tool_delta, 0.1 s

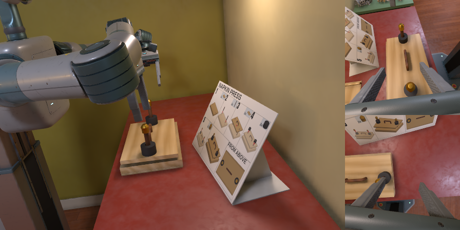R -141 298 828, 8 100 -1, -18 1 -98, 88. L -154 302 1188, 2 74 -67, -100 0 -4, 90. Base. Camera 565, -5 36 93, 99 14 0

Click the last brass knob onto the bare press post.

R511528500502504482500 L464497467498497501500 B500500500
